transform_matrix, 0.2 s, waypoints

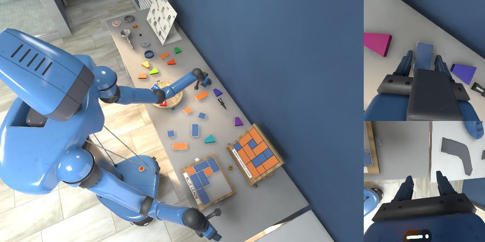R 635 -388 1008, 47 -15 -87, 57 -70 43, 59. L 618 681 846, 36 43 -83, 77 -64 0, 59. Base. Camera 514 -481 2178, -4 51 -86, 100 5 -2
right matrix: 0.671 0.572 0.472 0.635 0.699 -0.700 -0.147 -0.388 0.246 0.428 -0.869 1.008; gripper: 0.059
left matrix: 0.525 0.772 0.357 0.618 0.641 -0.635 0.431 0.681 0.560 0.003 -0.829 0.846; gripper: 0.059
base: 0.000 0.000 0.000

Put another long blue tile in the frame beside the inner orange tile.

left matrix: 0.525 0.772 0.358 0.618 0.641 -0.635 0.431 0.681 0.560 0.003 -0.828 0.843
